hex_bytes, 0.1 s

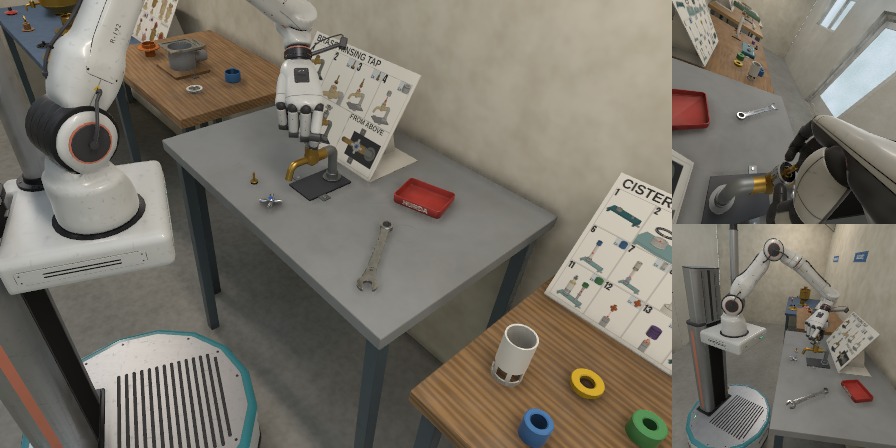R -39 594 1064, 2 100 -3, 12 -3 -99, 24, tips 23 35 155, 24 98 156, 9 62 105, -14 57 93, -30 55 84. Base. Camera 1570, 2 62 78, 100 -4 0

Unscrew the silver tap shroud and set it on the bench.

7F07FB8047F57EFA58D27800800800800800800800800800800800800800800800800800800
